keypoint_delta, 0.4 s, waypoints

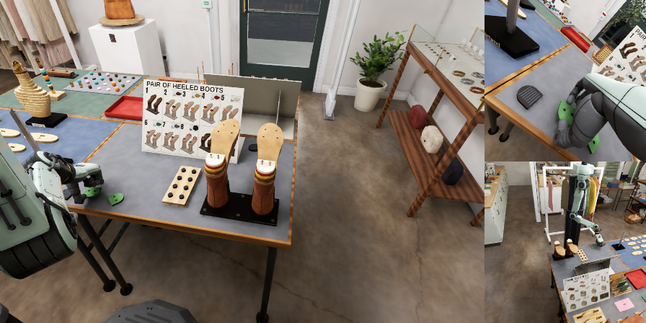R -536 698 640, 0 100 0, 11 0 99, 25, tips 22 26 129, 22 86 131, 9 54 76, -13 52 68. Base. Camera 714, 0 65 76, 100 -1 0

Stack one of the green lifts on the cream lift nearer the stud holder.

R533443526502499516499499485t500508498i501492498m500500500r500500500 B499500500
